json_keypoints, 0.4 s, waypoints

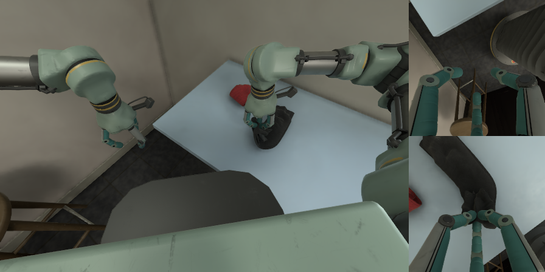R 417 -248 912, 0 -22 -98, -88 47 -10, 5, tips 0 -9 146, 9 5 146, -10 6 146. L 401 176 931, 0 0 -100, -63 -78 0, 60, tips 0 38 147, 33 -19 147, -33 -19 147. Base. Head -8 56. Camera 96 -10 1361, 55 -8 -83, -14 -99 0
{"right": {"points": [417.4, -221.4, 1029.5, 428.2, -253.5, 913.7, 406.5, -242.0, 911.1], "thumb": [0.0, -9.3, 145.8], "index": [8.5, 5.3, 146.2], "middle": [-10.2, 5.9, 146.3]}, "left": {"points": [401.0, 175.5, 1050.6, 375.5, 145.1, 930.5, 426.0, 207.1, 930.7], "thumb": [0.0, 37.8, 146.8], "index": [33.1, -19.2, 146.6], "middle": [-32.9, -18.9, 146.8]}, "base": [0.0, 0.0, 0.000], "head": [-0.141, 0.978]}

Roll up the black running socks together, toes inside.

{"right": {"points": [430.1, -303.4, 1042.0, 437.2, -292.0, 922.4, 418.5, -285.0, 923.6], "thumb": [0.0, 1.7, 139.8], "index": [-7.9, -3.9, 135.9], "middle": [6.0, -2.9, 135.9]}, "left": {"points": [400.8, 174.9, 1051.0, 375.5, 144.7, 930.9, 426.0, 206.6, 931.2], "thumb": [0.0, 37.6, 146.8], "index": [33.2, -19.3, 146.5], "middle": [-32.9, -19.0, 146.7]}, "head": [-0.143, 0.978]}
